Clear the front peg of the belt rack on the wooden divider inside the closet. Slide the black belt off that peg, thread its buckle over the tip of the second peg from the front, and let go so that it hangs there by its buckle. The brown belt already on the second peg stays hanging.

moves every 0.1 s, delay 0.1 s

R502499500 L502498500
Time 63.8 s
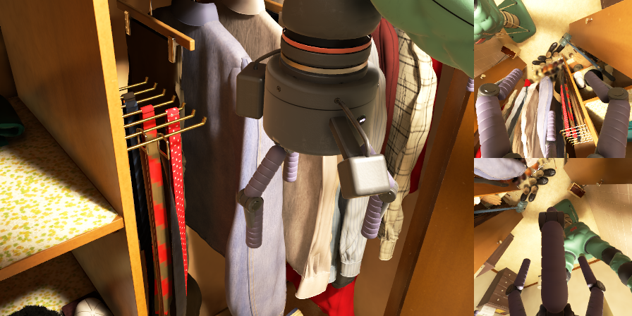C533 R594569411500600500579500561102e664550378 L517570334500600500421500439102e583548290

L501500502501498501500
L500502506503496502496
L498506512506492503500
R503498499 L496509517509488505492
L494512521512485505500
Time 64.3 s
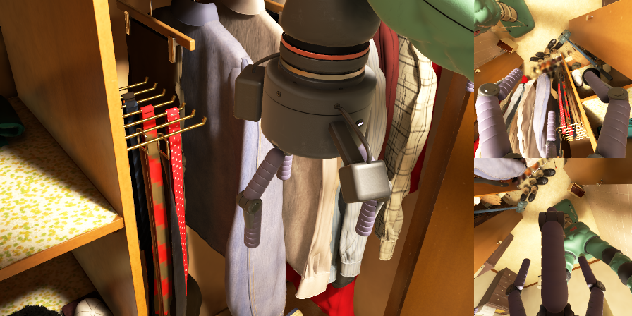C533 R594569411500600500579500561102e664550379 L516571337498600504425501434101e583547290

L493512523514483505494
L493513524514482505500
L493513524514482504497
L493512523514482503500
L493512523515482502497
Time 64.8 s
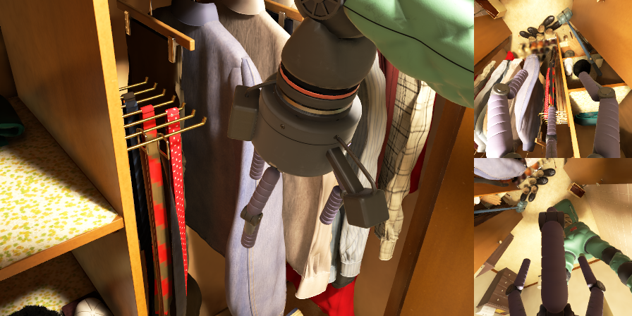C533 R594569411500600500579500561102e664550378 L512578347487597521444511418089e587546285

L493512522515482502500
L494512522515483501497
L494512521515483500500
L494511521515483499500
L493511521515482499500
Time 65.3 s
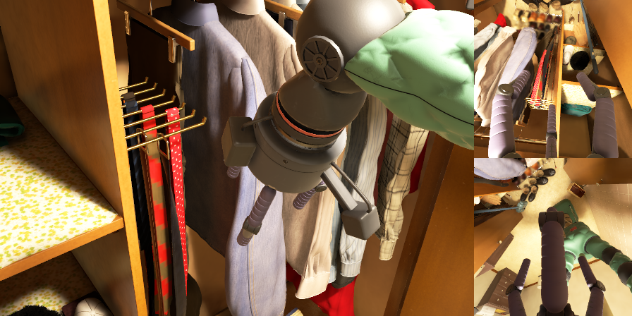C533 R594569411500600500579500561102e664550378 L508584357478590538467529410083e590545281

L493511522515483498495
L493511521515483498500
L494511521516483497497
L494510520516483497500
L494511520516483497497
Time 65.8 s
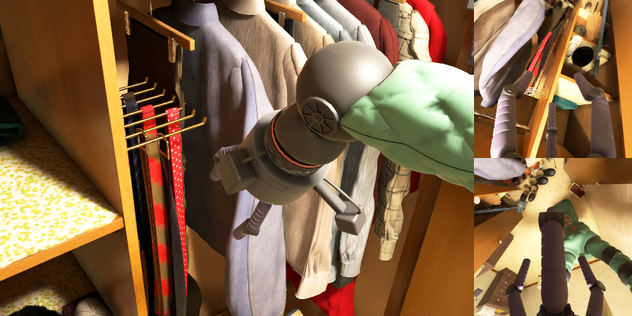C533 R594569411500600500579500561102e664550378 L505589366470581550492550414075e591545280

L494511521516484496500
L494511521516484496500
L493510521516485495500
L494511521516485495495
L494510520516485495500
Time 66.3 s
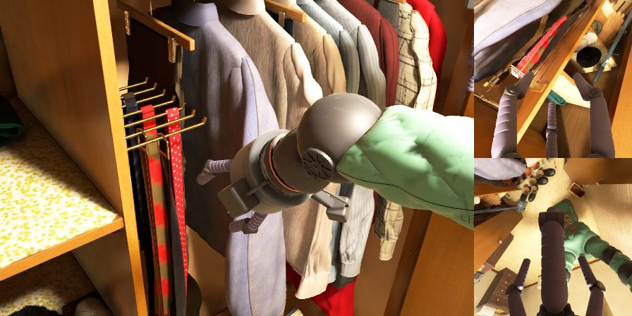C533 R594569411500600500579500561102e664550378 L501595376461570560515569429070e590546280

L494511521517485495497
L494510521517485495500
L494511521517486494500
L494511521517486494500
L493512521518487494500
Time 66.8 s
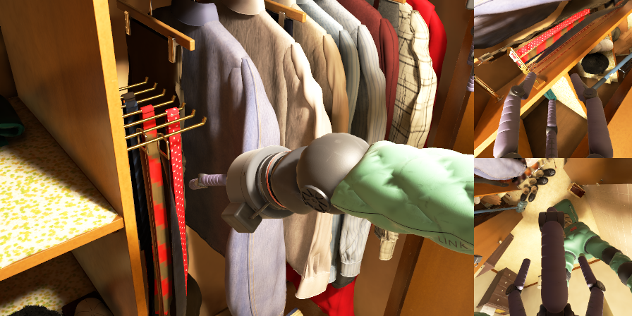C533 R594569411500600500579500561102e664550378 L497600385452558566535582454064e588547283

L493512521518487495500
L493512521518487495497
L493512523519488495497
L492513525519489496500
L491515527520490498497
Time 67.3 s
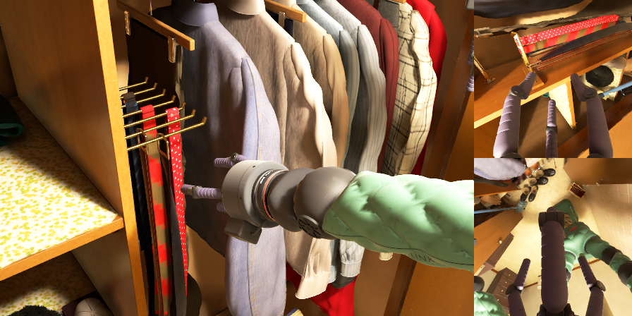C533 R594569411500600500579500561102e664550378 L493607395443543570548586486063e583550289

L491515528521492500500
L491516530522494501500
L491516530523497502500
L491515529523499503500
L492514527522502503500
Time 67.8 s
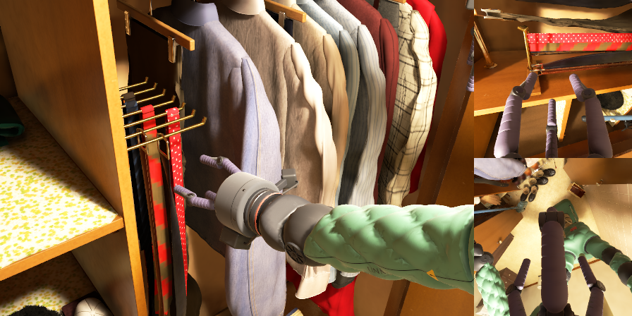C533 R594569411500600500579500561102e664550378 L488614407436520574549585518061e575558300

L494511523518503503500
L497508517514503503500
L499504510509502502500
hold
hold
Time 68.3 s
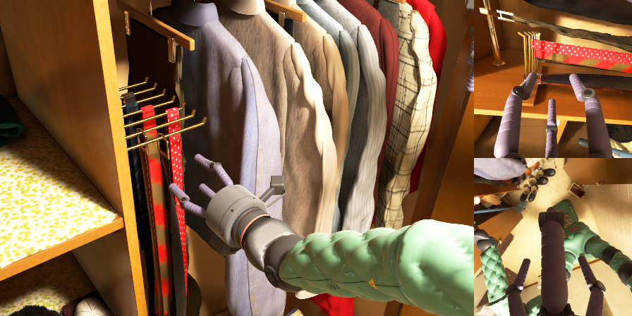C533 R594569411500600500579500561102e664550378 L485619416439501579547581536061e566568310

hold
hold
L501498500
hold
L500497500500500500495
L496496503501500499500
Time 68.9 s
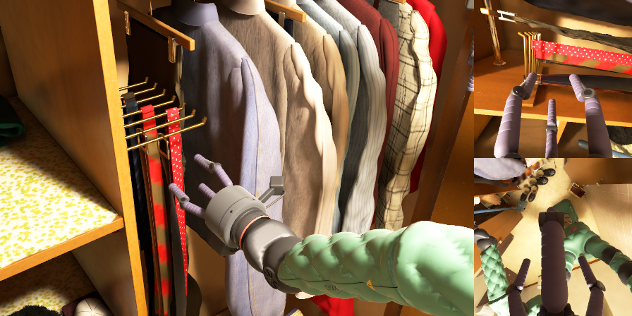C533 R594569411500600500579500561102e664550378 L485619416439500579547581536061e566569310

L489494506502500498489
L483493511502500497500
L479493514502500497493
L480494517
L483496517501500499500
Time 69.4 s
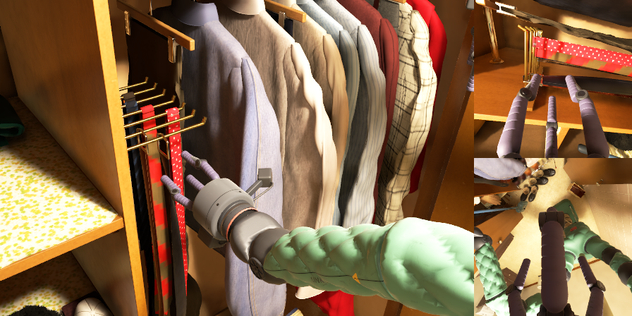C533 R594569411500600500579500561102e664550378 L479618419439500579549578538045e563571313

L487497516
L491497512
L495497507
L499498503500500500497
hold
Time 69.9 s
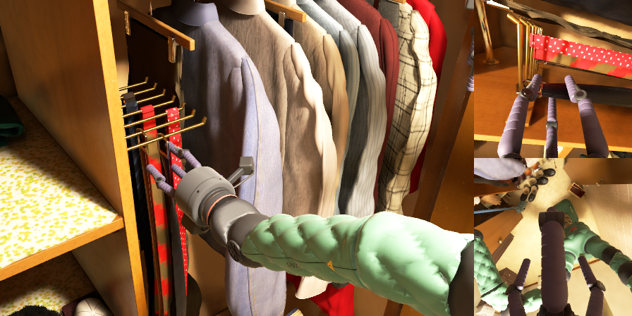C533 R594569411500600500579500561102e664550378 L472617425439500579550578538045e560576318

L502498499500500500460
L502498499500500500460
L502498499500500500465
hold
hold
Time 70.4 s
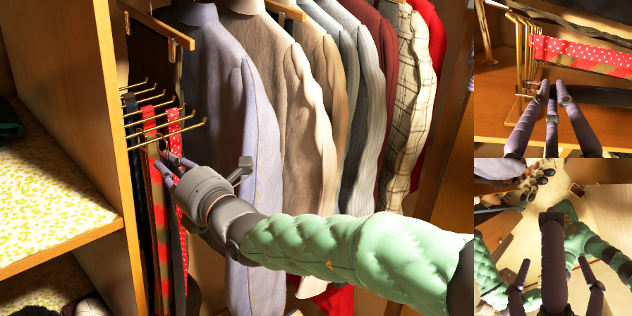C533 R594569411500600500579500561102e664550378 L472617426439500579550578538013e560576318

hold
L502496500
L502492500
L502487500
L502483500
L502484499
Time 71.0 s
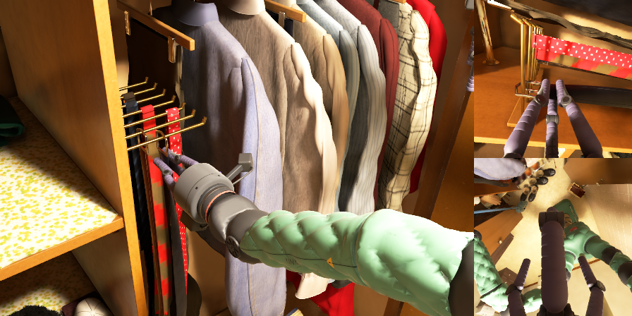C533 R594569411500600500579500561102e664550378 L472615426439501579550577538012e561575318

L502489499
hold
L502497500
hold
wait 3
L503497499
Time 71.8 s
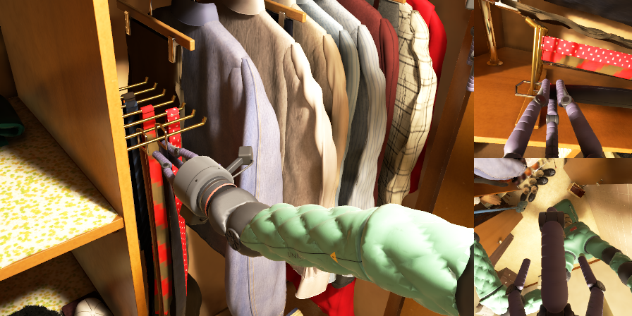C533 R594569411500600500579500561102e664550378 L472612426439501579550577538012e561574317

L504496499
hold
L504496500
hold
hold
hold
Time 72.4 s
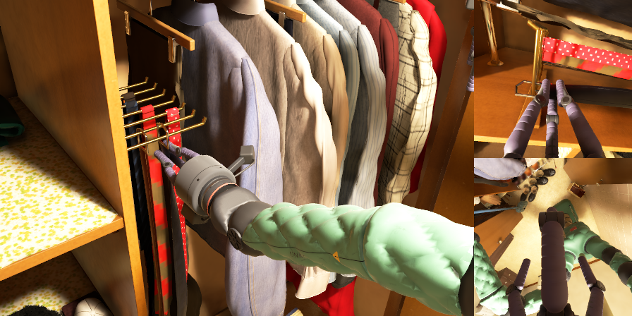C533 R594569411500600500579500561102e664550378 L473612426439501579550577538012e562573317

L509497505500503501500
L518497512500507501500
L527498519500511500500
L532498524500514500500
L534498525500513500500
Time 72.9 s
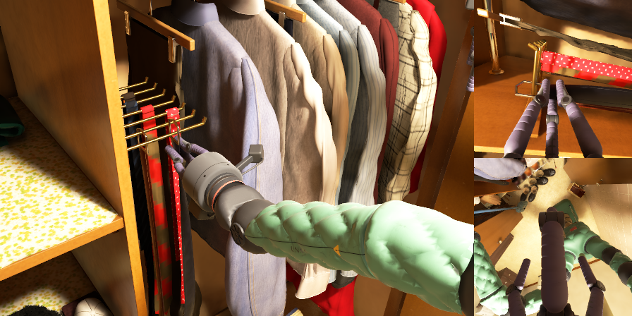C533 R594569411500600500579500561102e664550378 L478612430446500584553578534012e562573317

L532499523500511500500
L529498520
L525497518
L519497518
L511497518
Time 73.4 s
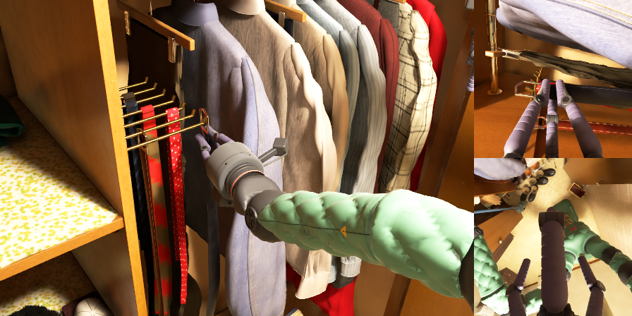C533 R594569411500600500579500561102e664550378 L490612440456501590557577527012e564573321

L502498518
L494498516
L489498512
L486497507
L484497499
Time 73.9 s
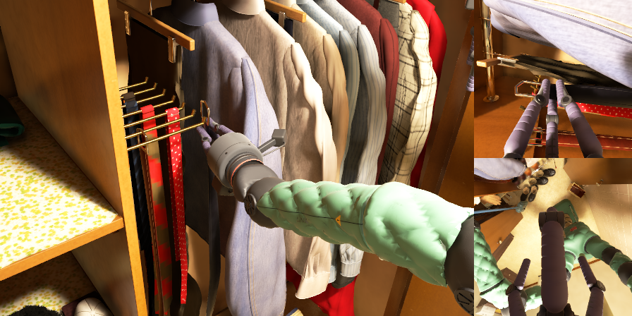C533 R594569411500600500579500561102e664550378 L489612447456501590557577527012e563576326

L483498491
L483499486
L483500485501499501500
L483501486501496501500
L484504486500492500500
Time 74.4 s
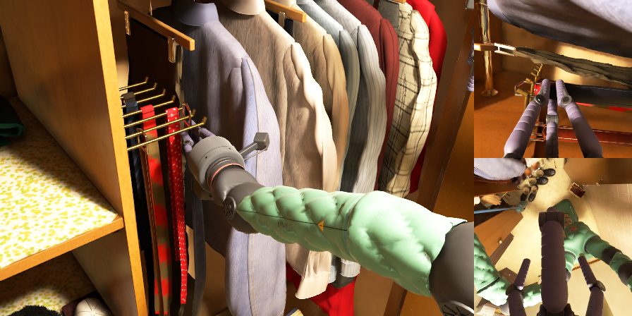C533 R594569411500600500579500561102e664550378 L481612443456500590557578528012e560579326

L485506487500489500500
L485507486500487500500
L487507488500488500500
L490506490500490500500
L495503494500494500500
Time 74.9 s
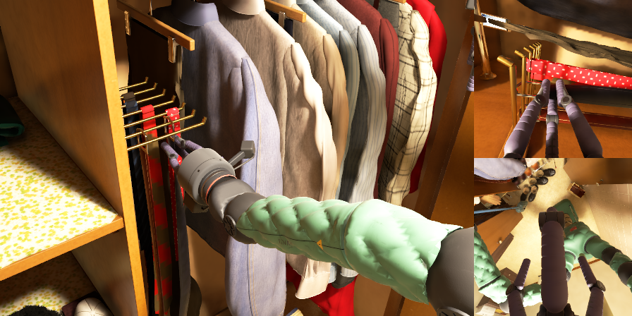C533 R594569411500600500579500561102e664550378 L473616438442500582551578537012e559580325

L499500497500497500500
hold
hold
hold
L502498500500500500524
hold
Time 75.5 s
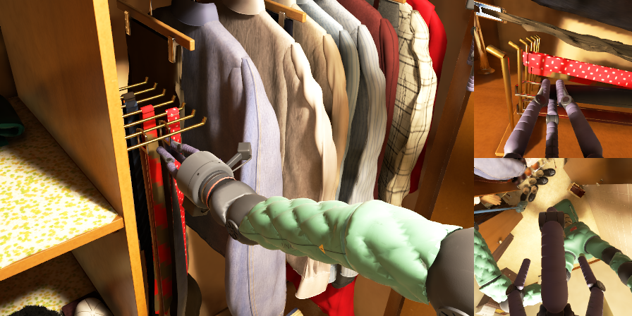C533 R594569411500600500579500561102e664550378 L472617437439500579550577539012e560581326

hold
hold
hold
hold
L506498495
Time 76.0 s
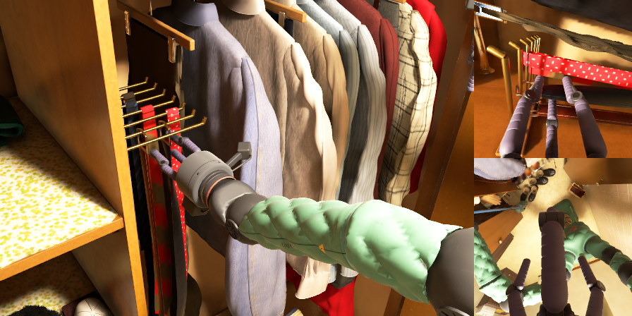C533 R594569411500600500579500561102e664550378 L472617437439500579550577539037e560581326

L512499488
L519499479
L525499472500500500503
L530498465500500500516
L535498459
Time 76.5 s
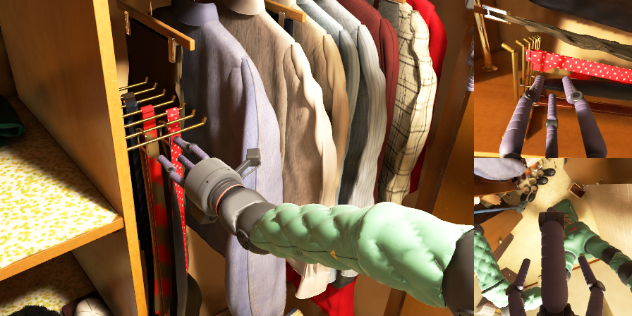C533 R594569411500600500579500561102e664550378 L477617431439500579550577539037e562576321

L537498454500500500529
L537498453
L533498459500500501525
L526499469
L517499481
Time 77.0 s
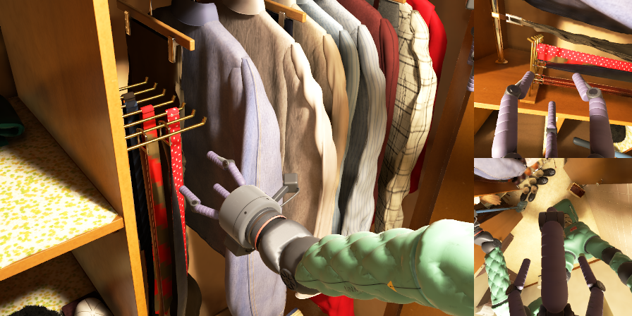C533 R594569410500600500579500561102e664550378 L491617412439500579550577539072e570565306

L509499490
hold
hold
hold
hold
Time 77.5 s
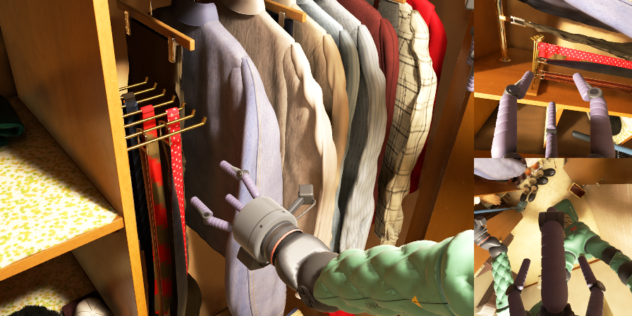C533 R594569411500600500579500561102e664550378 L495618407439500579550578539072e572563303

hold
hold
hold
hold
hold
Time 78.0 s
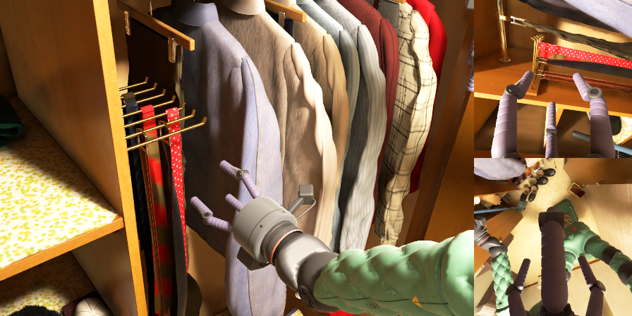C533 R594569411500600500579500561102e664550378 L495618407439500579550578539072e572563302

hold
hold
hold
hold
hold
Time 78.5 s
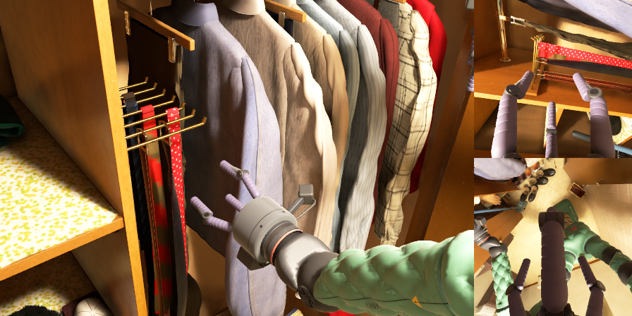C533 R594569411500600500579500561102e664550378 L495618407439500579550578539072e572563303

done
